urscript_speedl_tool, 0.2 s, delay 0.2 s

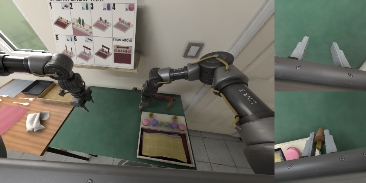R 26 585 376, -25 97 3, 15 0 99, 21. L -302 492 312, 0 100 0, 15 0 99, 55. Base. Head 3 49. Camera 1443, 0 75 66, 100 0 0

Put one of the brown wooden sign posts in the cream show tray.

speedl(in_tool([0.013, -0.002, -0.066, 0.00, 0.00, 0.00]), a=5) # right
rq_move(255) # right
speedl(in_tool([0.000, 0.000, 0.000, 0.00, 0.00, 0.00]), a=5) # left
rq_move(127) # left
set_base([0.000, 0.000, 0.00])
set_head([0.00, 0.00])
